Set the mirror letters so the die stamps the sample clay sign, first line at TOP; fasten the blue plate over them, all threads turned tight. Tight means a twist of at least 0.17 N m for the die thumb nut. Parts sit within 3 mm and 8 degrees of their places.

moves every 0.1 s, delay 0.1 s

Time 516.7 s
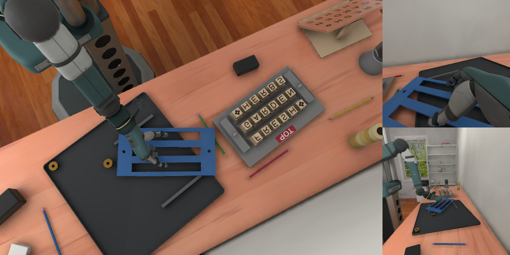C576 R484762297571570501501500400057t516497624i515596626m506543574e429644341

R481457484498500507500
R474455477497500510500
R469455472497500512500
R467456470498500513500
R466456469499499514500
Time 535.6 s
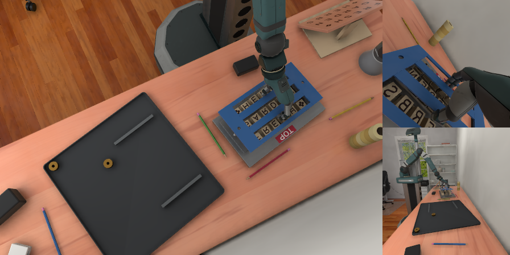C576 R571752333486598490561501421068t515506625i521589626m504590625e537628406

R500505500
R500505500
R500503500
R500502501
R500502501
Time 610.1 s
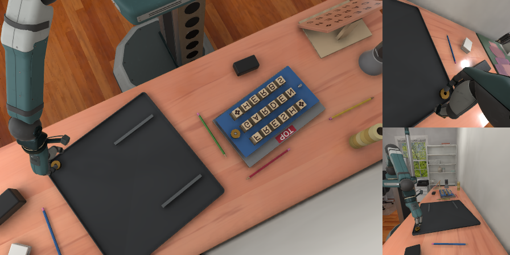C576 R398763289512595529463531412024t515520624i515574625m507544574e425650365

R484503500506502497500
R491506501
R497508501
R499509500500500500500
R501509500
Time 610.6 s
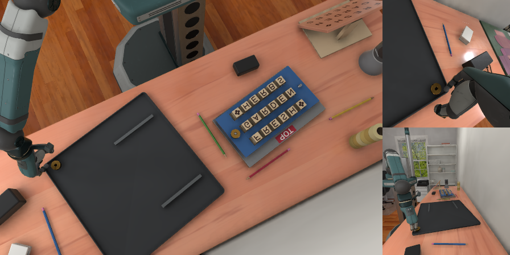C576 R391765289517591537462541417024t515520624i515574625m507544574e421658364

R504506501
R508501502500499500500
R510499501
R511500502500498500500
R510499502
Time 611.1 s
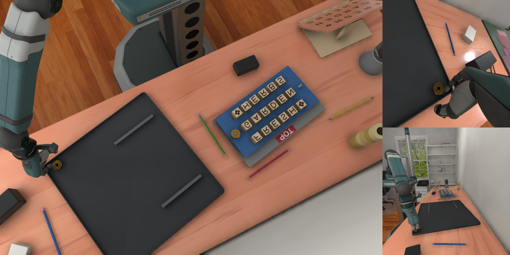C576 R394767290517591537463541417024t515520624i515574625m507544574e422659363

R508495502
R504490500
R501488500i501500500
R500491500
hold
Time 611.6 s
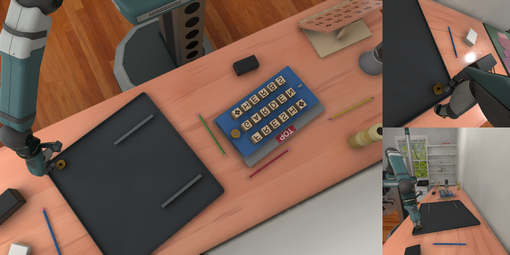C576 R397764290516591538464541416024t515520624i515574625m507544574e424655364

hold
Ri499500500
R500500500499499500500t500499500
R501500499497498502500
R502500498493497504500
R504500497488496506500
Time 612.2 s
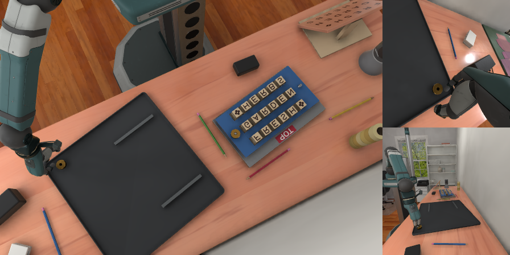C576 R397763290515592536464539415025t515519624i515574625m507544574e424654364

R506500496483494509500
R507501495481493510500
R507501495481494510500
R505503496486495508500
R503504498491497505500
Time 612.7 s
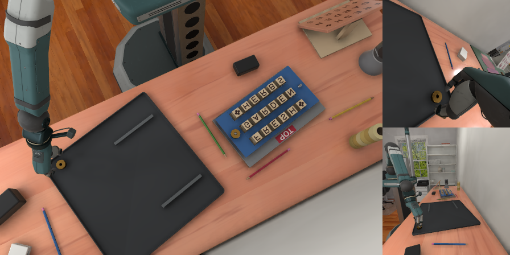C576 R399764287499599510470509405025t515519624i515574625m507544574e427645367

R501504499495499503500
R500502499498500501500
R500500500
hold
hold
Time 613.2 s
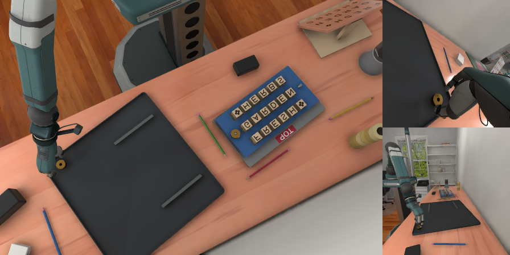C576 R400765286494600501472500404025t515519624i515574625m507544574e428645367

hold
R500505500
R501511500
R501514500
R500512500
R500507500
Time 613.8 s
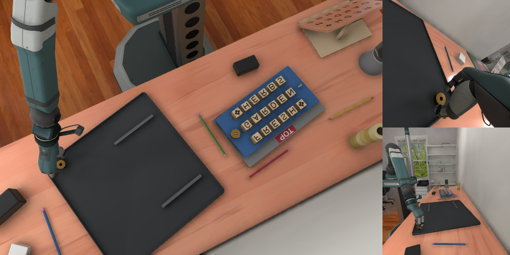C576 R400768286494600502472500404025t515519624i515574625m507544574e428648366

hold
hold
hold
Rt500505500i500495500
hold
Rt500505500i500495500
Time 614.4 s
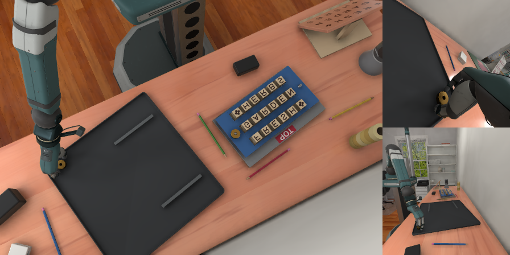C576 R400770286494600502472500404022t515521624i515572625m507544574e427649365

Rt500504500i500495500
Rt500504500i500495500
Rt500504500i500495500
Rt501503499i501497499
Rt501506498i502493498m500500498
Rt501510497i502490497m500500497
Rm500500497
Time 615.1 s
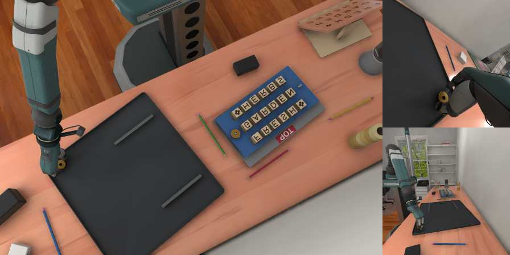C576 R400770286494600502472500404016t515525624i515567625m507544573e427649365

Rm500500497
Rm500500497
R500496500m500500497
R500489501m500500497
R500479500
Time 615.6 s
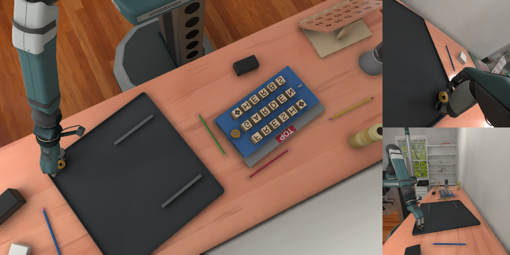C576 R400769286494600502472500404015t515526624i516567625m507544568e427649365

R500470500m500500497
R506465500500499500500
R517463501500498500500m500500497
R531463501500495500500
R543464501500493500500
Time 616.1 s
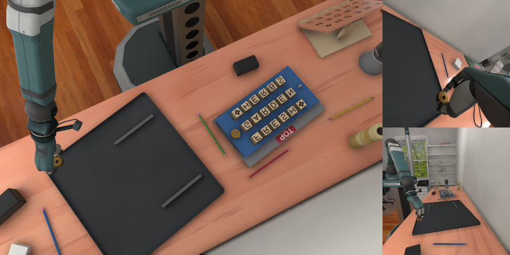C576 R404754286494600501474499403015t515526624i516567625m507544564e430638370

R550465501500491500500
R555467501501491500500
R558468501500490500500
R559469501500490500500
R560470502500489500500
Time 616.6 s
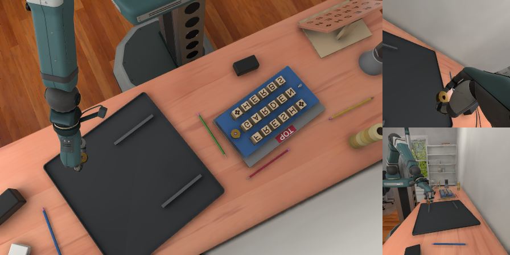C576 R430737287493600499490499400015t515526624i516567625m507544563e443624377

R560470501500489500500
R560470501500489500500
R560470501500489499500
R558472502500490499500
R553473501500491499500
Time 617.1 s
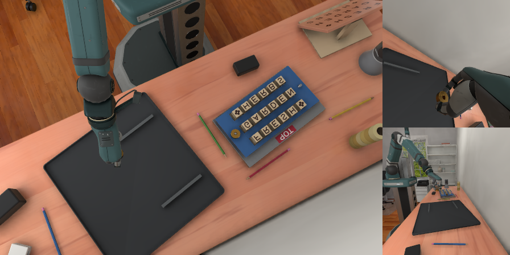C576 R459721287493600498510499400015t515526624i516567625m507544563e455616386

R543478501500492500500
R531485501500494500500
R519491501
R509496500
hold
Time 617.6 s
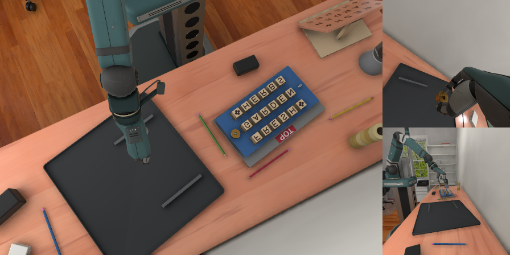C576 R476713288494600497520498402015t515526624i516567625m507544563e461613390

R501500500500500500500
hold
B497500500
B488500500
B476500500
B462500500
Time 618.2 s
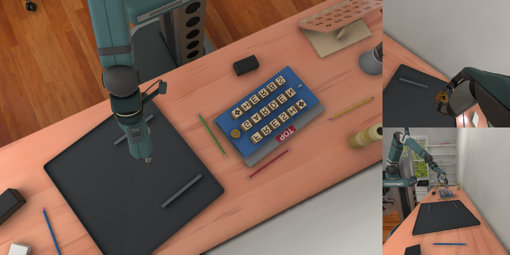C576 R477713288494600497520498402015t515526624i516567625m507544563e463613391

Rt502509499m500501499 B451500500
B442500500
B436500501
B433500501
B432500501
